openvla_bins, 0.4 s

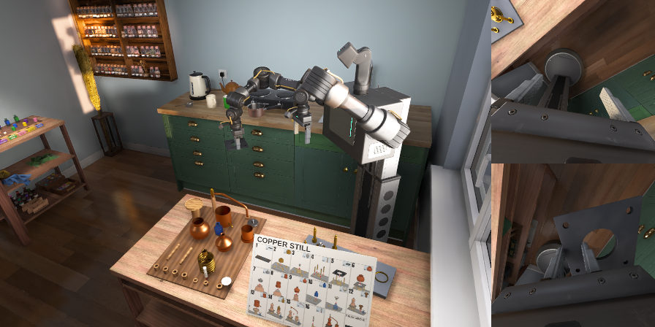R -48 -103 1889, 7 86 51, -24 -48 85, 32. L 271 -133 1556, 7 86 51, -30 -47 83, 110. Base. Camera 1079, -7 -86 -51

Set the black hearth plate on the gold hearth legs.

128 128 128 128 128 128 0 128 128 128 128 128 128 255 128 128 181
